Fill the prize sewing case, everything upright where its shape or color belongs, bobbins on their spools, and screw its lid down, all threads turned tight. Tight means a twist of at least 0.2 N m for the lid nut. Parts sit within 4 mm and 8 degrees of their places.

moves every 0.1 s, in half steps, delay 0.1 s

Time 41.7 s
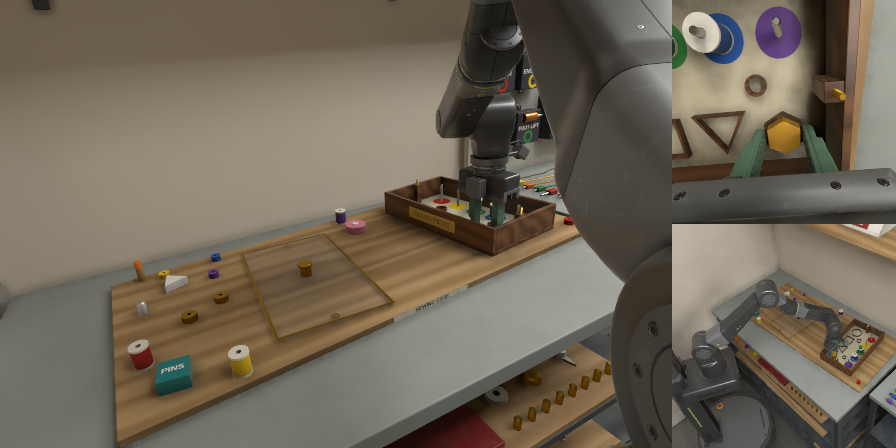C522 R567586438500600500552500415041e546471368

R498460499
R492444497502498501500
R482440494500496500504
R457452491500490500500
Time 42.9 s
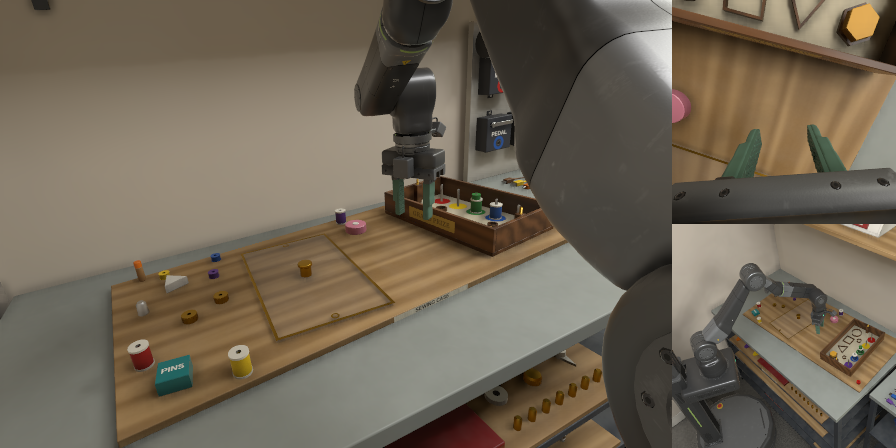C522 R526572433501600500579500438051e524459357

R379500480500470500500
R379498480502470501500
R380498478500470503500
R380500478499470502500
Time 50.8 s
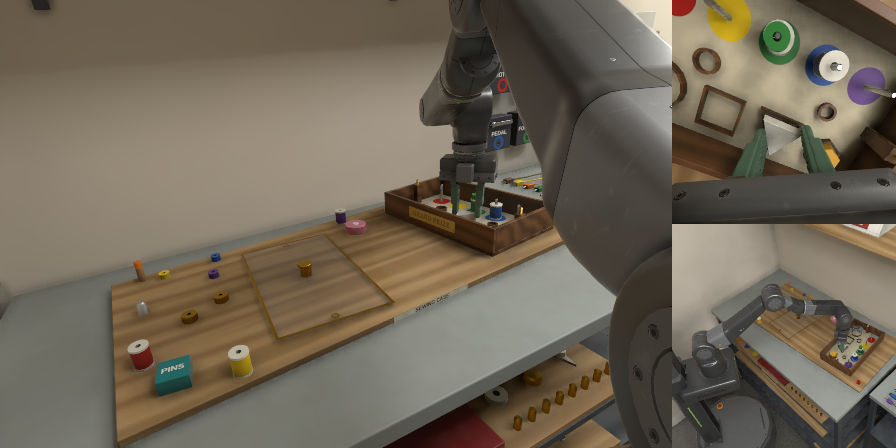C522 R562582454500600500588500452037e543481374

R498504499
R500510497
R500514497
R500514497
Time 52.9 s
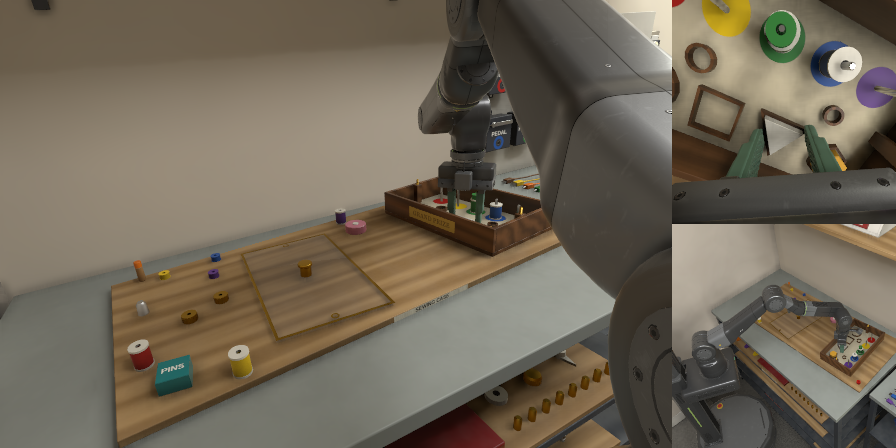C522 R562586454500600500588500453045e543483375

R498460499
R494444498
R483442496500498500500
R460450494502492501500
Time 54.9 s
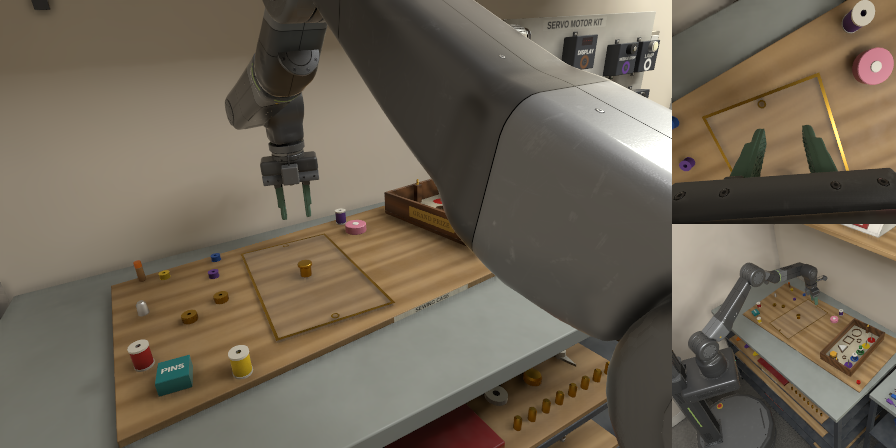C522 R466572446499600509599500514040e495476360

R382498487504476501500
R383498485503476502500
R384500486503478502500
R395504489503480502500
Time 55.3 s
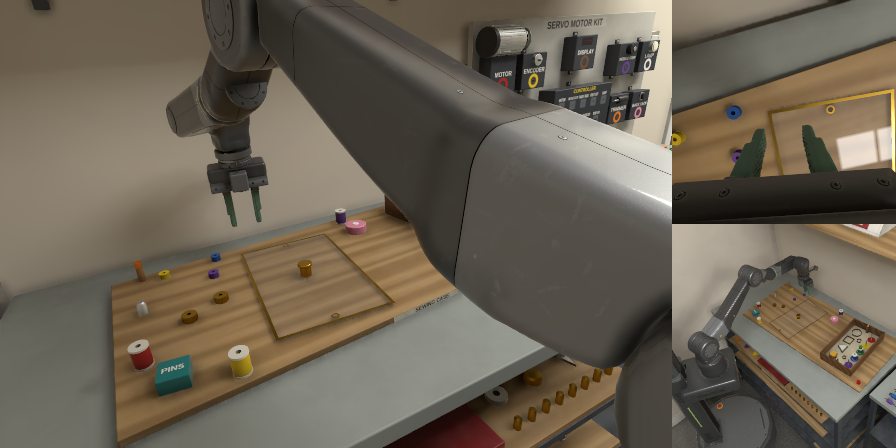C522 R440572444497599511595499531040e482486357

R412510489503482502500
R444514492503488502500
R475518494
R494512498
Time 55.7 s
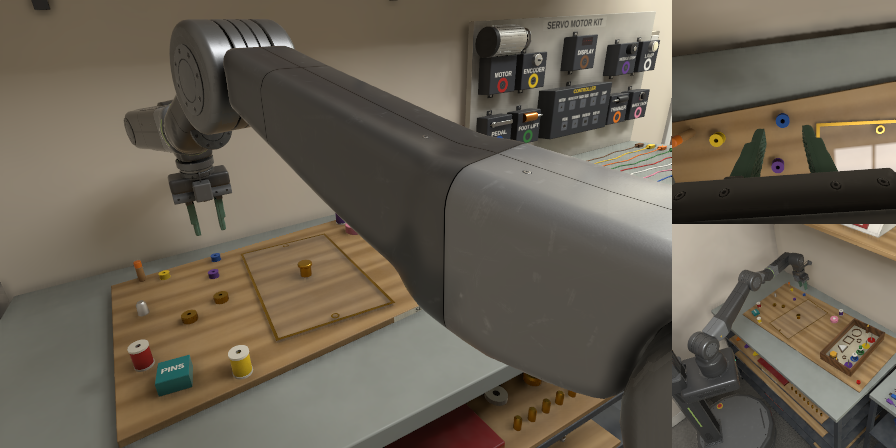C522 R423575442495599513591499541040e473499356

hold
hold
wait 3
R504496498
hold
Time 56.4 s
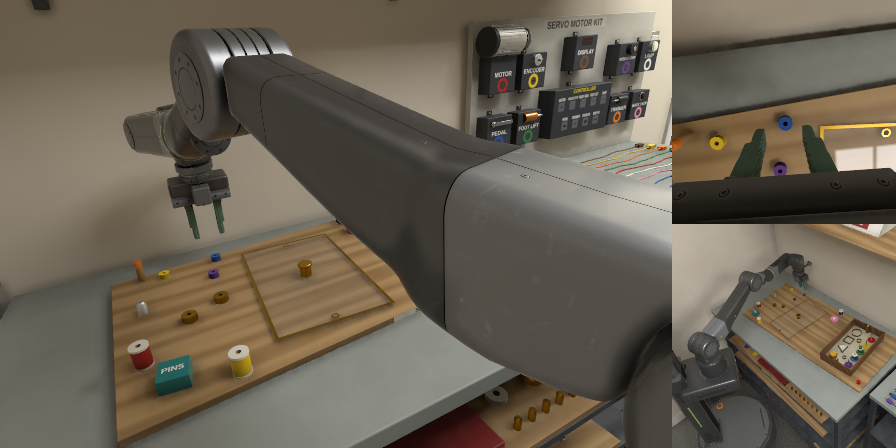C522 R423576443495599513591500541040e472501356

hold
R504498498
hold
R502498497500500500493
R502510497
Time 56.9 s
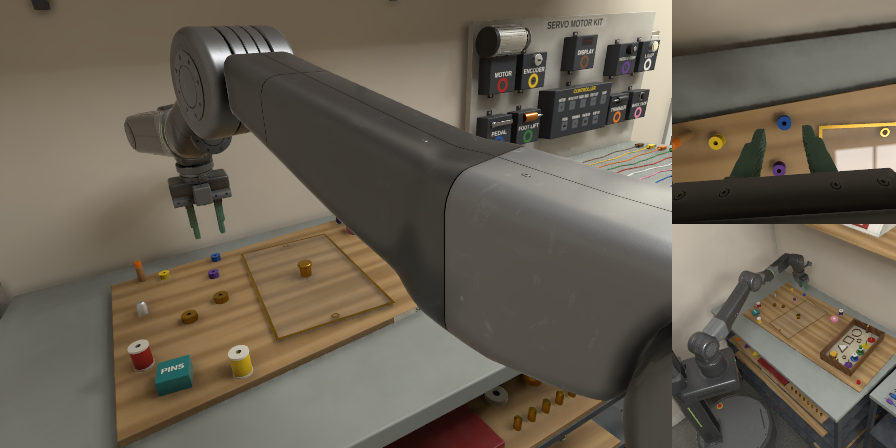C522 R423576443495599513591500541040e472500356

R503524495
R505544496
R502554497
R502548497
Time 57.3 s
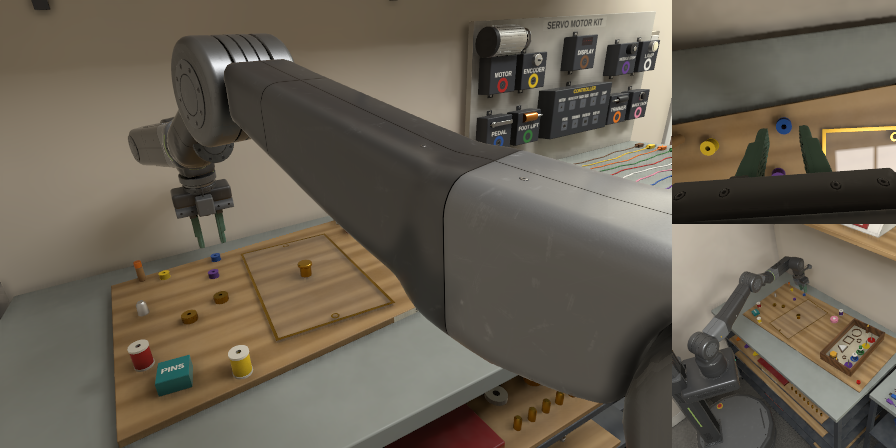C522 R423583442495599513591500541033e472502356

R501530498
R503516500
R503506500
hold
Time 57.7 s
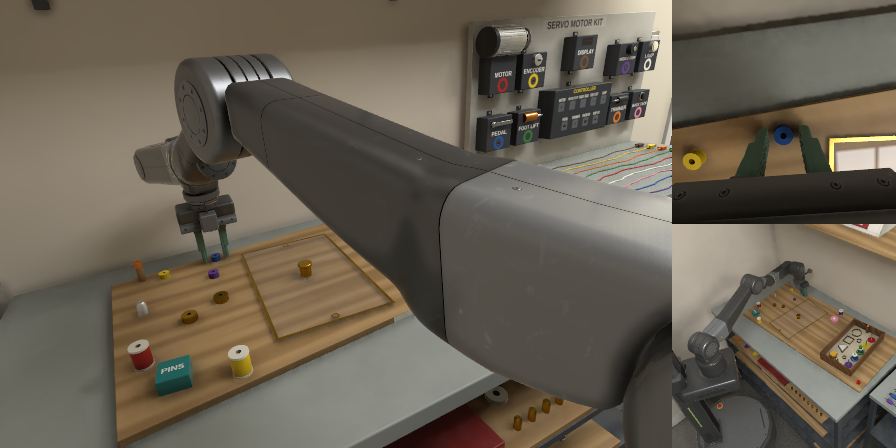C522 R423590442495599513591500541033e471507357

R502498497
R502498497500500500480
hold
hold
R501496498
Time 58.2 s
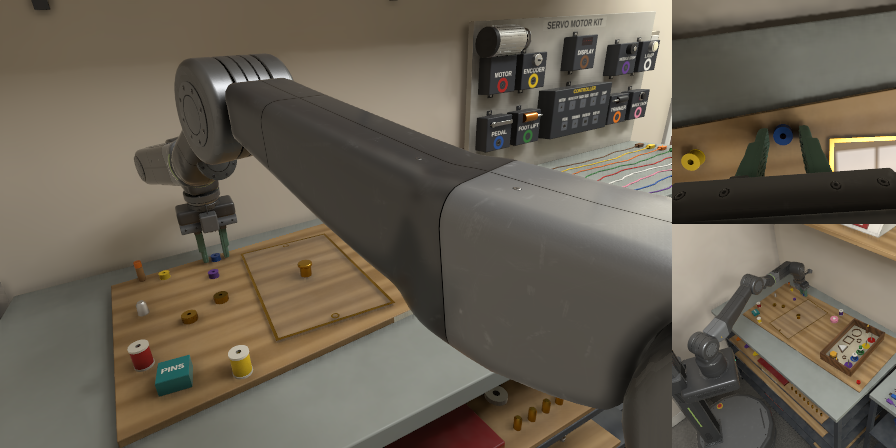C522 R423590442495599513591500541033e471507357

hold
hold
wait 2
R504486498
R513474499
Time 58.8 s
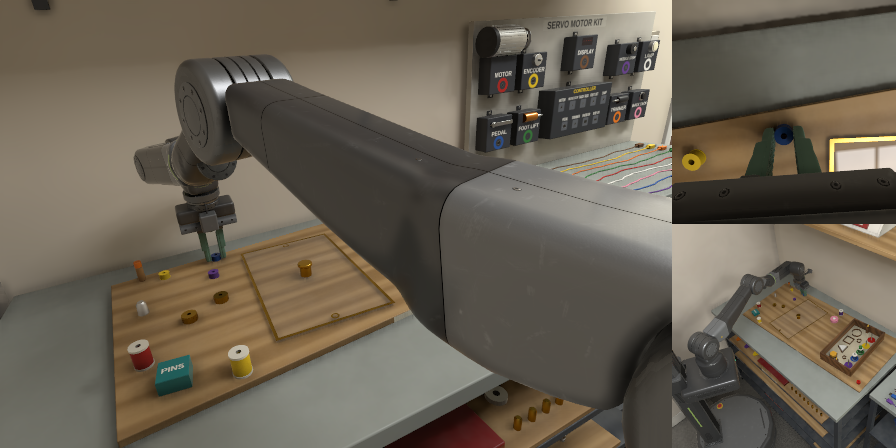C522 R423590442495599513591500541020e471507357

R538468502
R566472508
R594476513
R611482513
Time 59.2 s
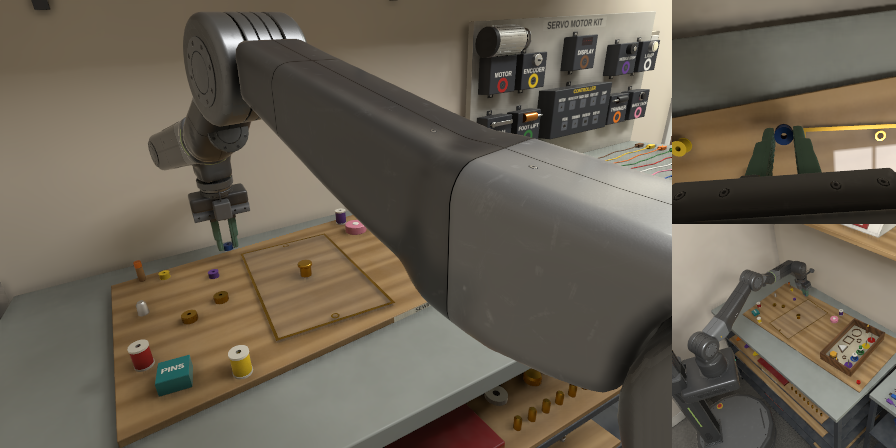C522 R433584444495599513591500541020e475498358

R620484514
R620484514500500500500
R620484514
R620484514
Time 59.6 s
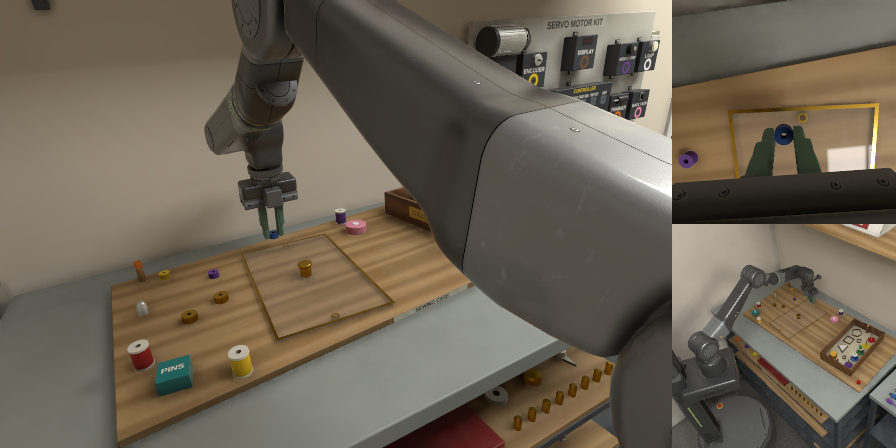C522 R459581447494599513591500541020e488483360

R619484516
R619484516
R619484516
R620484514
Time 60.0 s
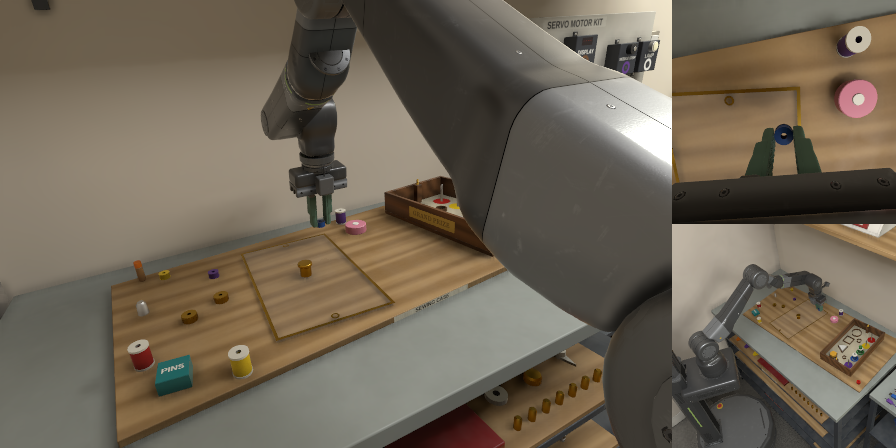C522 R485578450494599513591500541020e502475363

R619484516
R619486516
R619486516
R619484516
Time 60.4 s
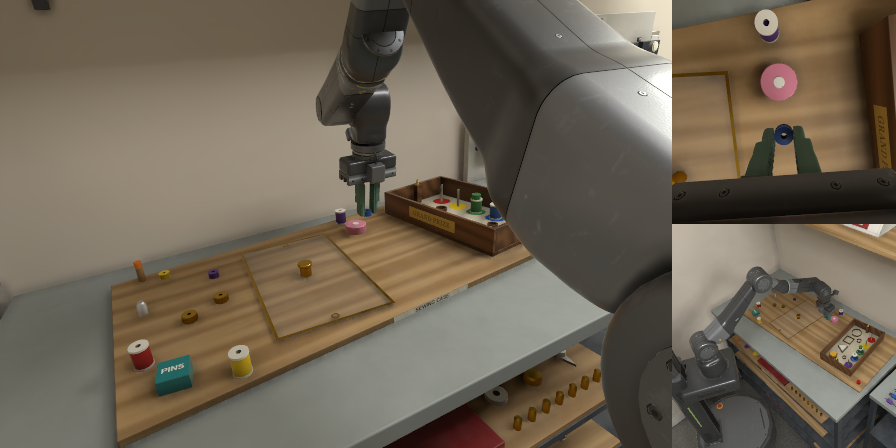C522 R511575454494599513591500541020e516472365

R617484515
R618484513
R620484514
R619486516
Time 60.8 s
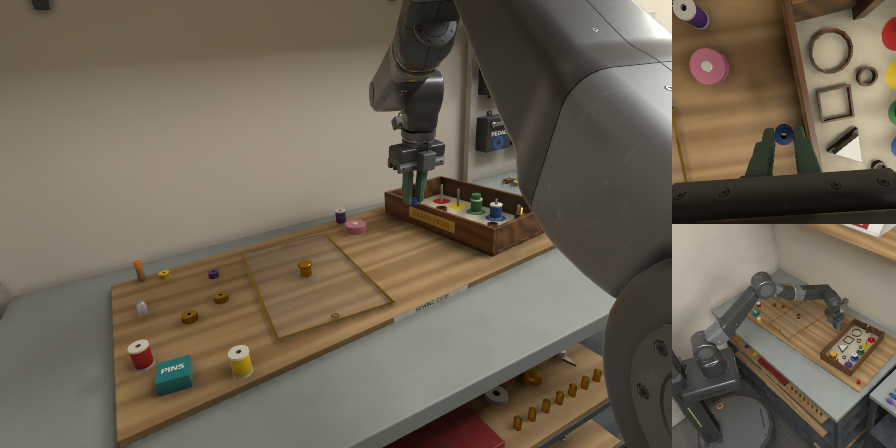C522 R537572457494599513591500541020e530471367

R617486515
R617486515
R617486515
R612492516
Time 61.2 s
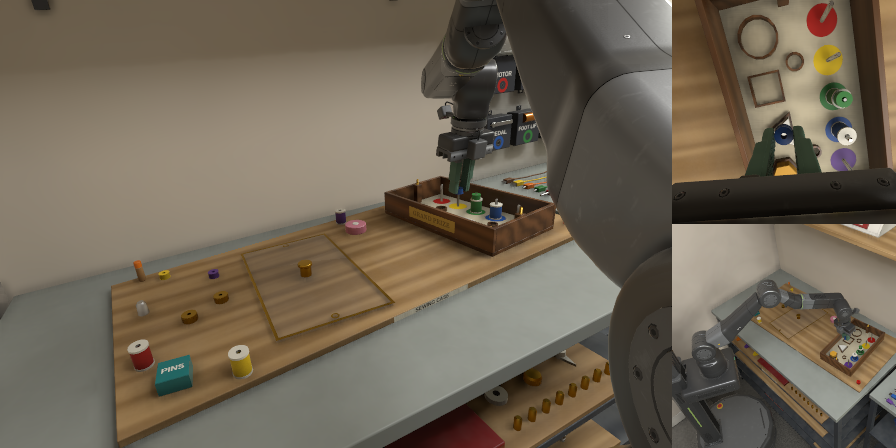C522 R563569460494599513591500541020e543474370

R594500513
R570514508
R539522503
R514526500
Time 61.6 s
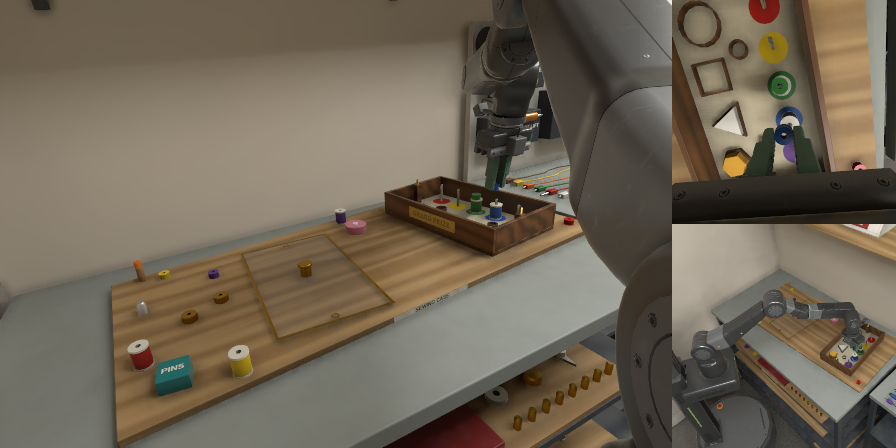C522 R581571463494599512591500541020e554481372

R503516500
hold
hold
hold
hold
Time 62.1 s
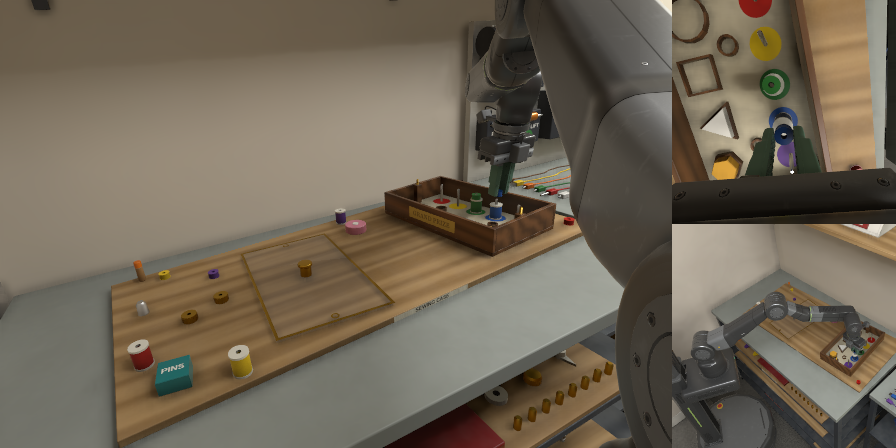C522 R582574463494599513591500541020e556484373

hold
R497498498
R495498497
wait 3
R500506497
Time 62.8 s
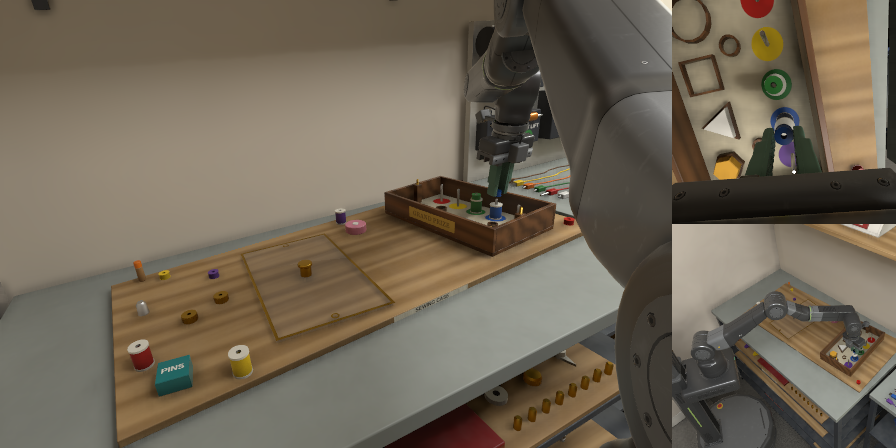C522 R582574463494599513591500541020e555483373

R501514496
R500520497
R500520497
R500522497
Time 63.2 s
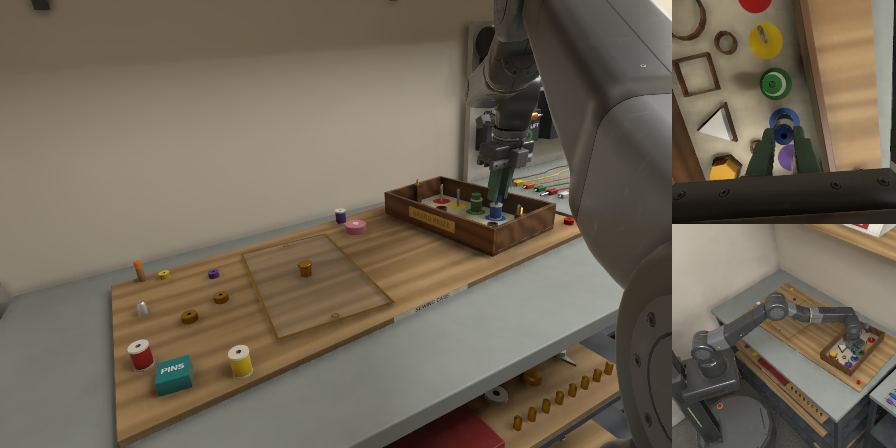C522 R582577463494599513591500541020e556484374

R500526497
R500524497
R498518496
R498508496
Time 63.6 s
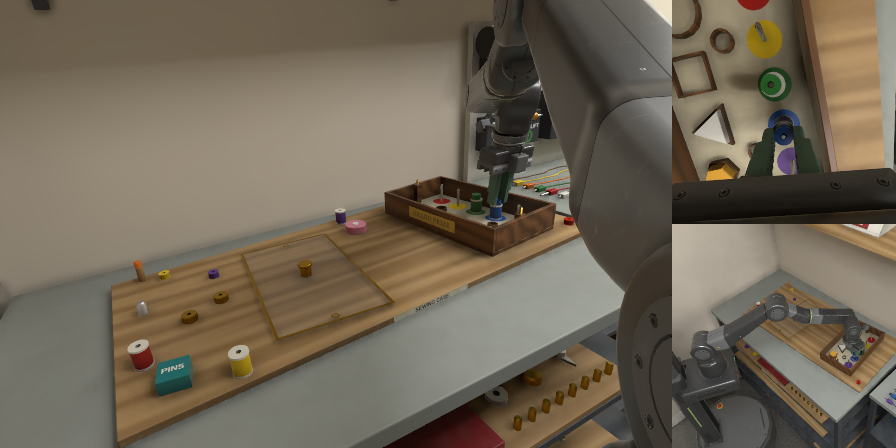C522 R582579463494599513591500541020e556486375

R498498496499500502510
R498496496500500500507
hold
hold
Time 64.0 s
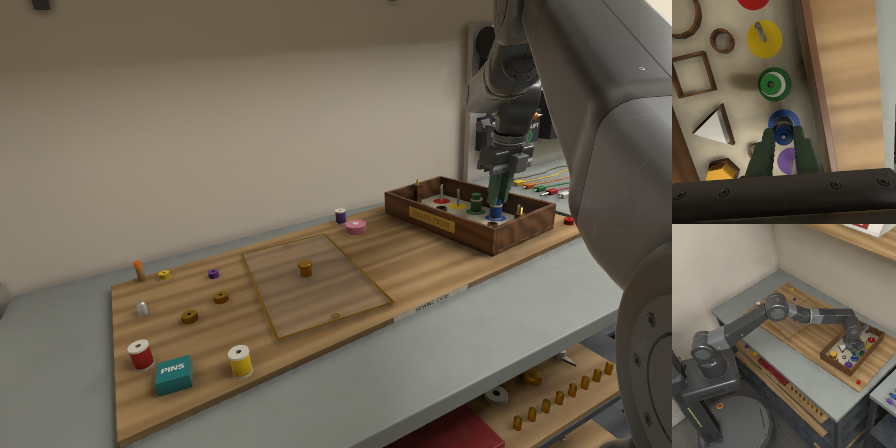C522 R582579463494599513591500541026e556485374

hold
hold
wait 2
R498480499
R497462498
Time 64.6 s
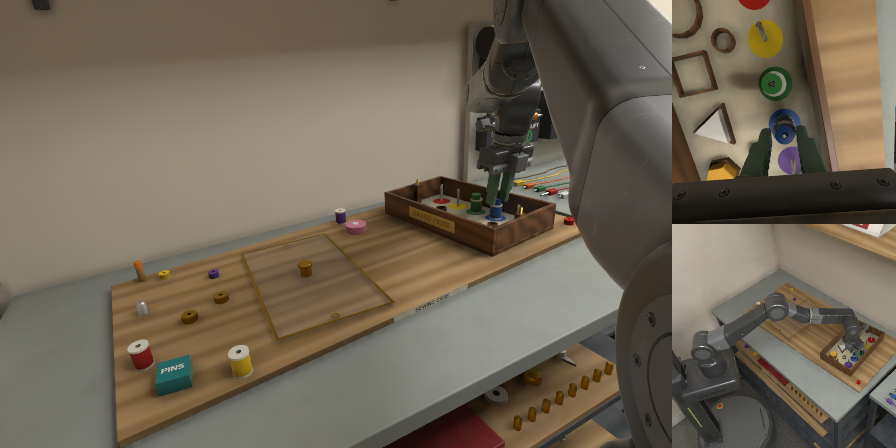C522 R582579463494599513591500541027e556485374

R483454496
R465456490500500500504
R439466486502500501500
R415478481502500501507
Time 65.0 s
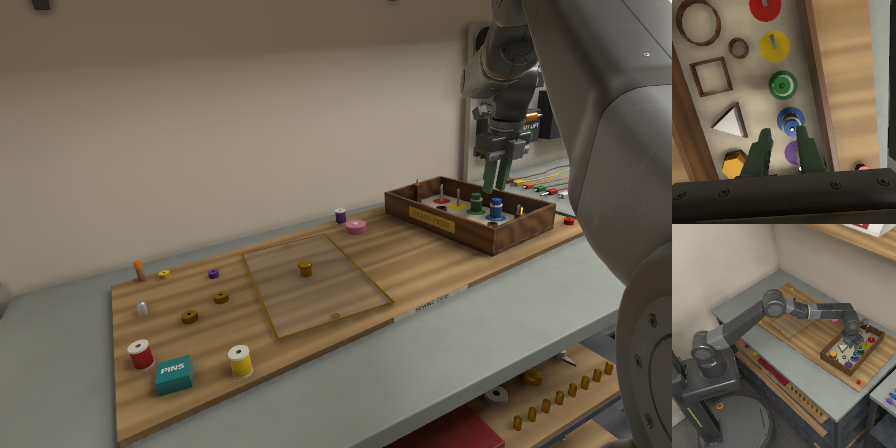C522 R578571462494599513591500541027e553479372

R396492477503500502500
R385498475
R382500472503500502500
R382500472503500502500
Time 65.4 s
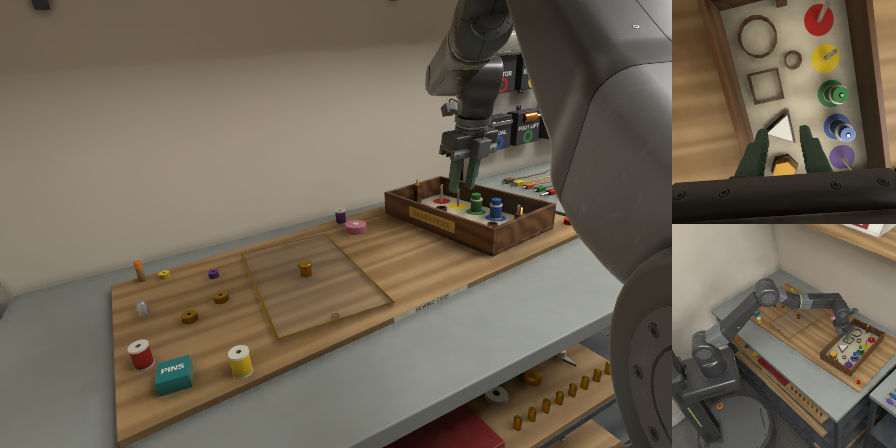C522 R557568458493599515591500541034e542470367

R384500474503500502500
R384500474503500502500
R384500474503500502500
R384502474506498502500
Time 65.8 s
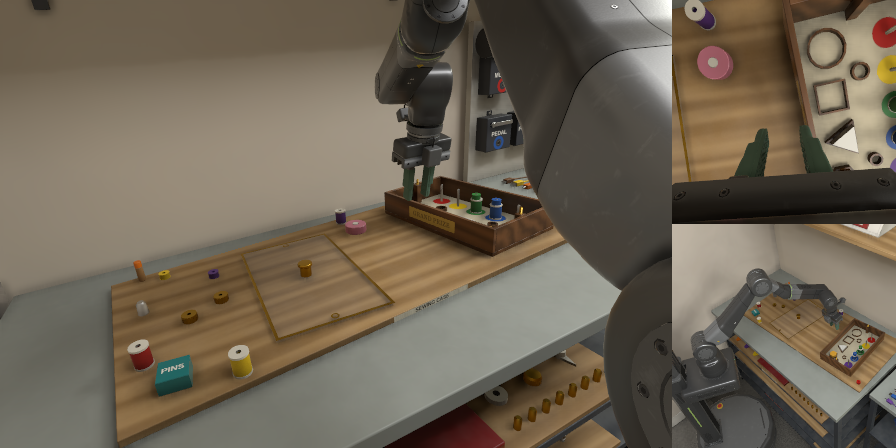C522 R531569453492598518591500541034e529464362

R383500475
R384500474503500502500
R385502475503500502500
R385500475505500503500
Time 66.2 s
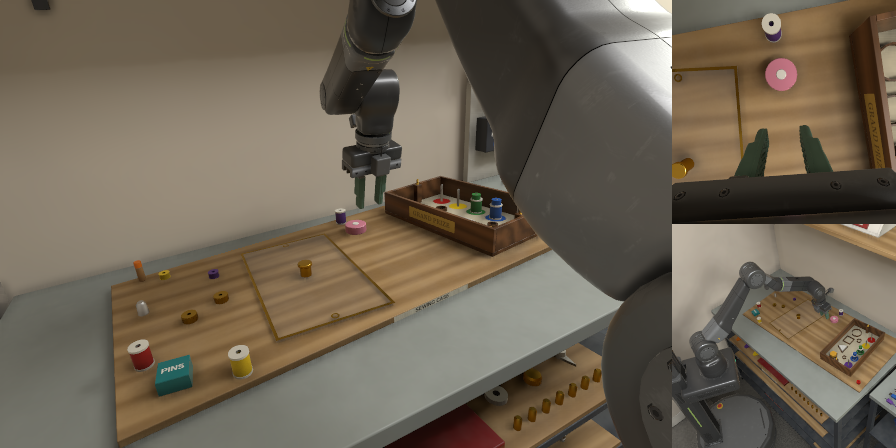C522 R505569448491597521591499541034e516461358

R384500474
R385500475503500502500
R385502475505500503500
R385502475
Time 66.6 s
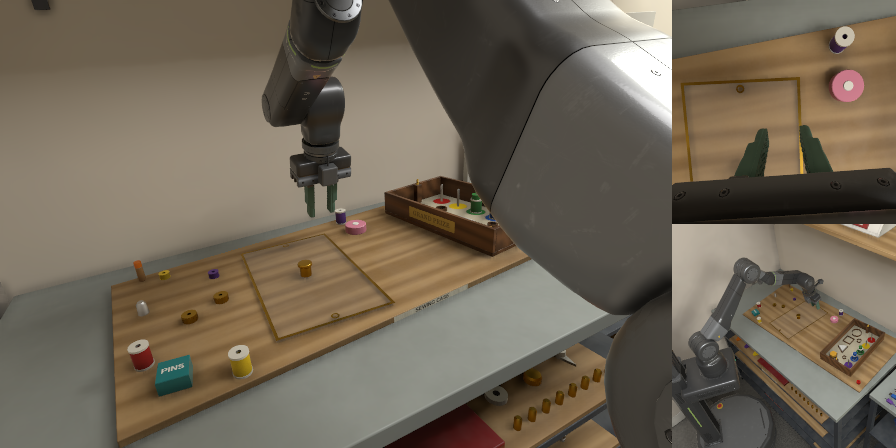C522 R480570443490597524591499541034e503462354

R385500475503500502500
R385498475505500503500
R387498473
R387500473503500502500
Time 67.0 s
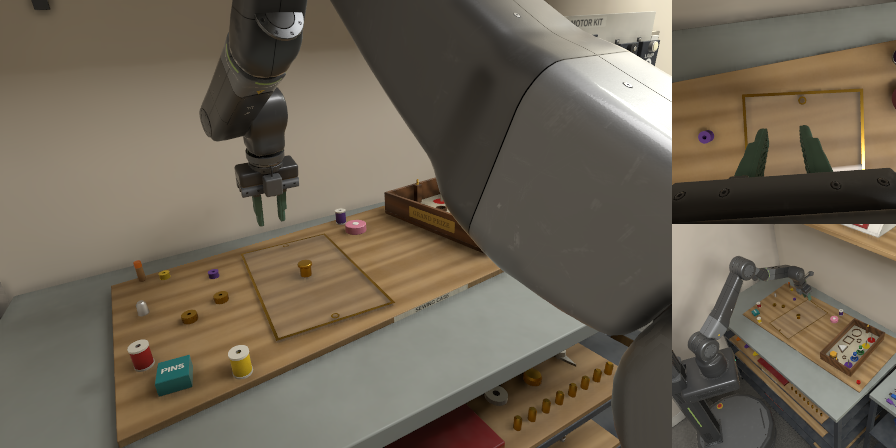C522 R454570439488596527591500541034e491466349

R385500475505500503500
R384500474
R387500473503500502500
R385500475505500503500
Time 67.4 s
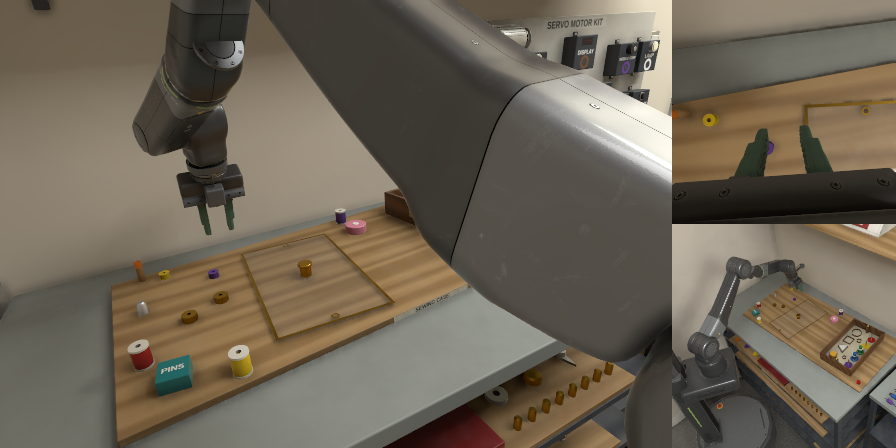C522 R428571433487595529591500541034e478473345

R385500475505498503500
R388500474505498503500
R399506477
R413510480503500502500
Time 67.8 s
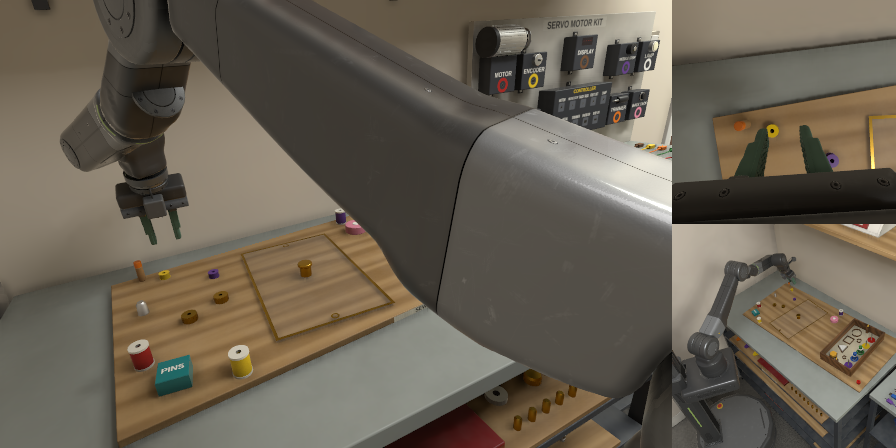C522 R403571429485594532591500541034e465485341

R446516486
R476518493502500501500
R492510497
R500502497
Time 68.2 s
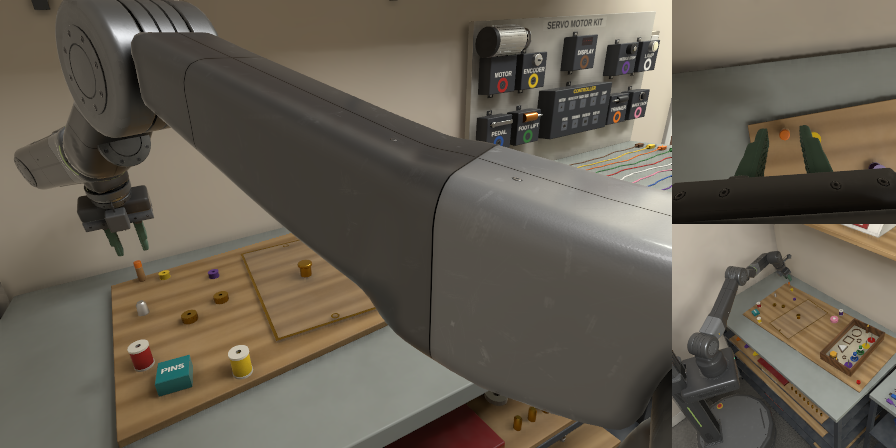C522 R389575426485593533591500541034e458496340

hold
hold
hold
hold
R506496499
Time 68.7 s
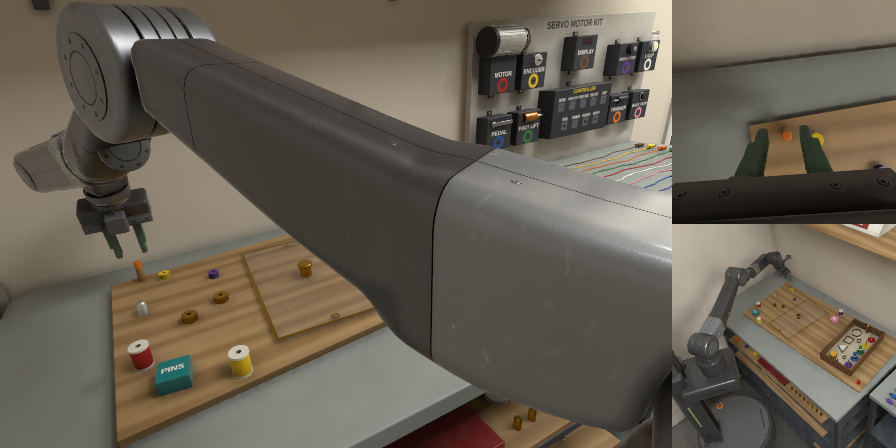C522 R389576426485593534591500541034e458497340

hold
hold
hold
R504516498500500500492
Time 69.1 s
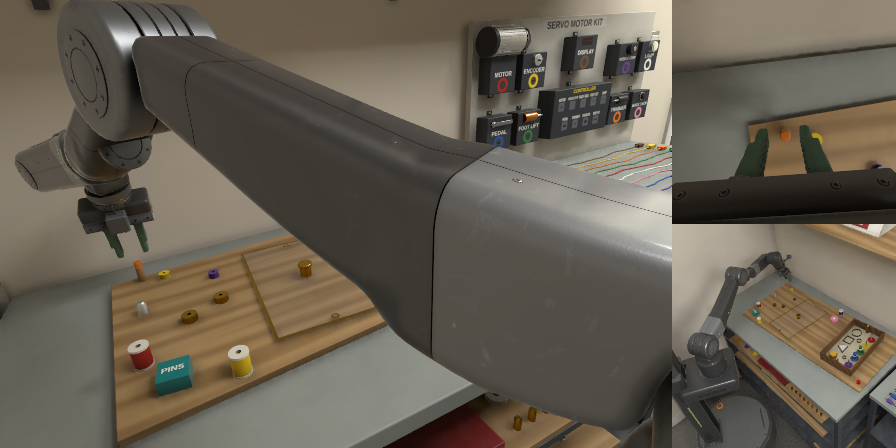C522 R389575426485593534591500541034e458496340

R505532496
R505542496
R502538497
R501524498
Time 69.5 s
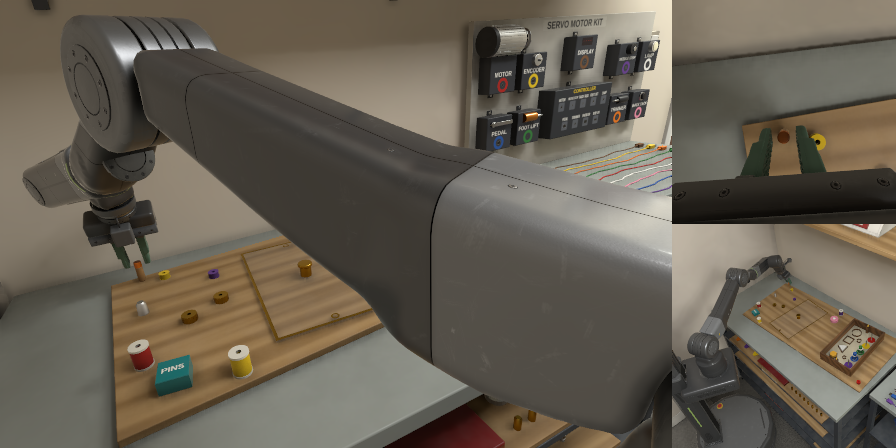C522 R390583426485593533591500541026e458499340

R501506498
hold
hold
R501498498500500500483
hold
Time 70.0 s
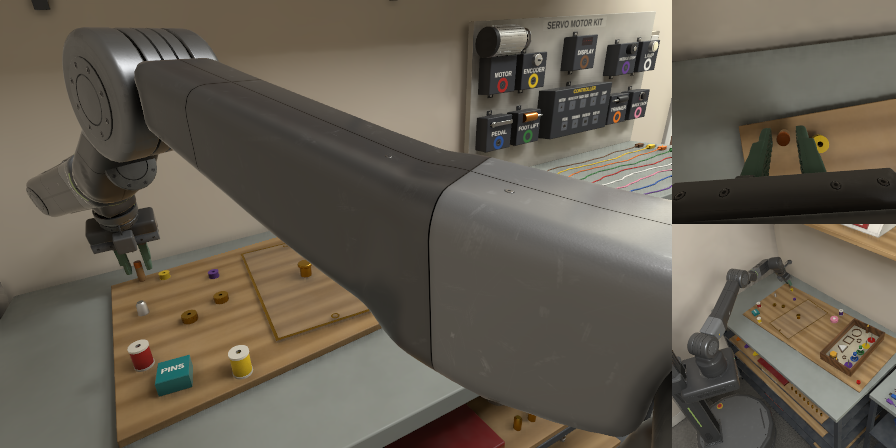C522 R390585426485593533591500541026e457501341

hold
hold
hold
hold
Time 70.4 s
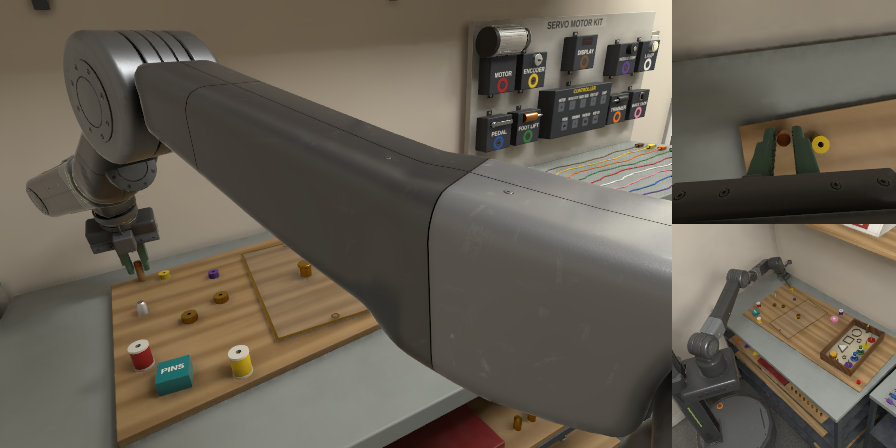C522 R390585426485593533591500541013e457501341

hold
hold
R506484499
R513470499
R538464502
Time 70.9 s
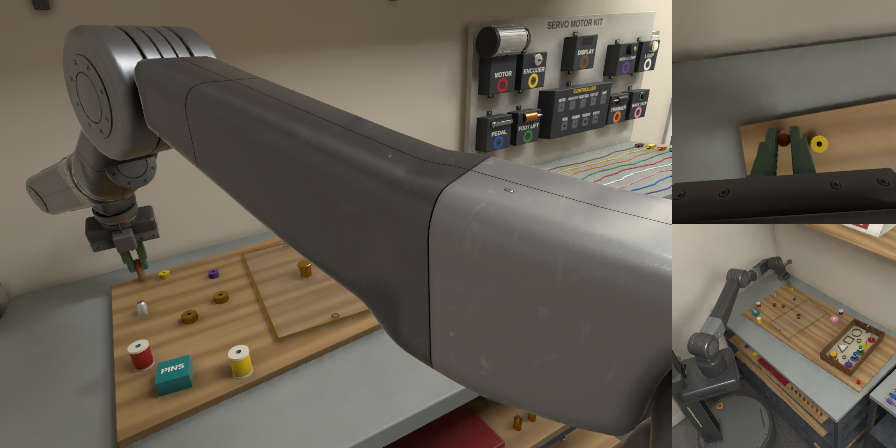C522 R390583426485593533591500541013e457500341

R564468506
R592476512
R612484516
R619486516
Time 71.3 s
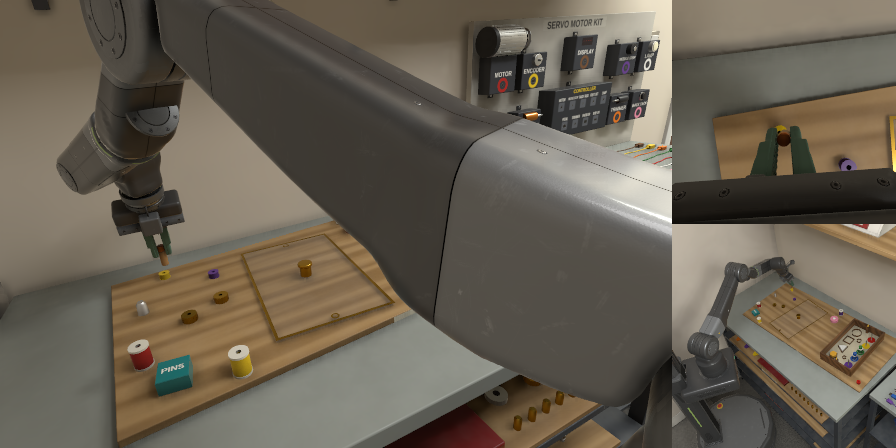C522 R406578428485593534591500541013e464486341

R620486517
R620488517
R619490516
R619490516
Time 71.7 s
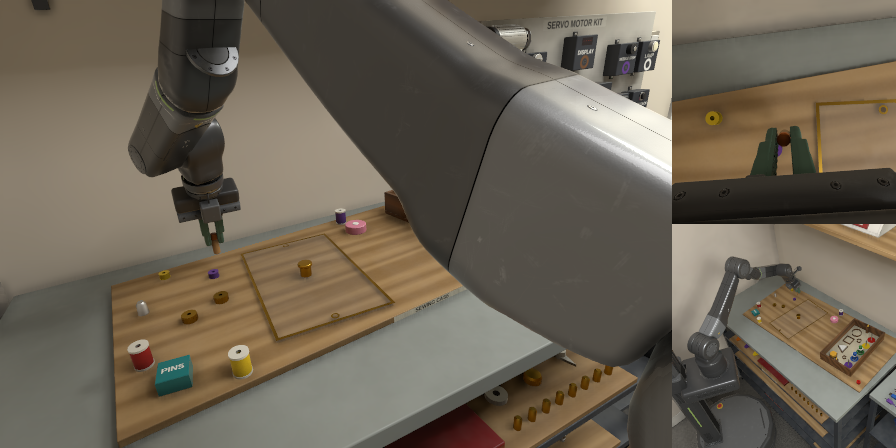C522 R432576432484593533591500541013e478472344

R619488516
R620488517
R619488516
R619488516
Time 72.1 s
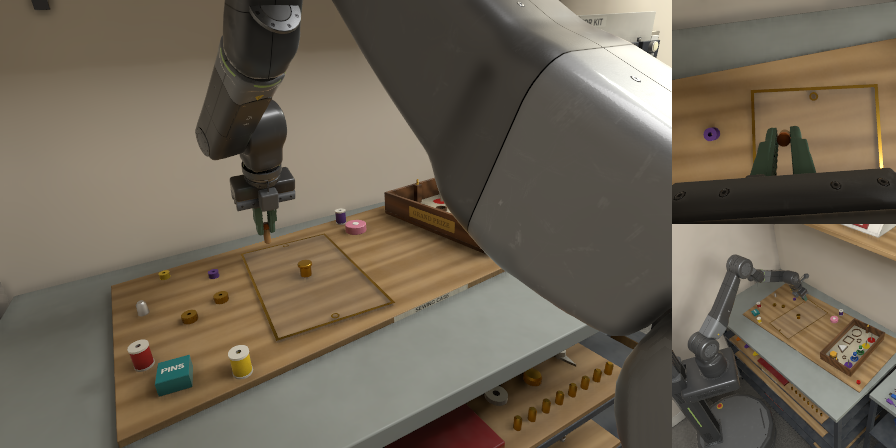C522 R458574435484593533591500541013e491463347

R619488516
R620488517
R620490517
R619490516
